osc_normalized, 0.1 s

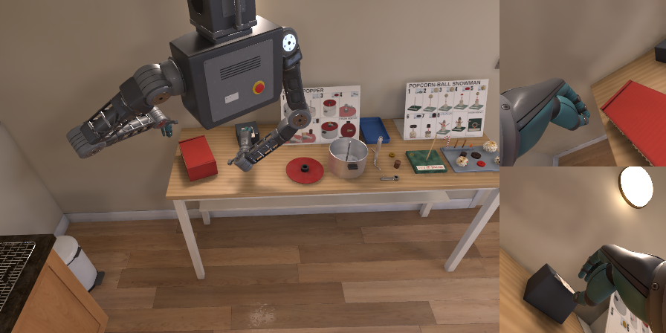R 280 -216 100, 57 -62 -54, 53 -22 82, 29, tips 15 25 125, 21 69 125, 4 69 125, -12 69 122. L 419 146 201, 8 -2 -100, -90 44 -8, 0, tips 15 -44 124, 22 -53 126, 5 -53 125, -12 -51 122. Base. Camera -943 488 1221, 63 -36 -69, -54 -84 -6

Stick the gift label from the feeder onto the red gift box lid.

[0.035, -0.029, -0.025, 0.000, 0.000, 0.000, 0.39, 0.000, 0.000, 0.000, 0.000, 0.000, 0.000, 0.000, 0.000, 0.000, 0.000, 0.000, 0.000, 0.000, 0.000, 0.000, 0.000, 0.000, 0.000, 1.00, 0.000, 0.000, 0.000, 0.000, 0.000, 0.000, 0.000, 0.000, 0.000, 0.000, 0.000, 0.000, 0.000, 0.000, 0.000]
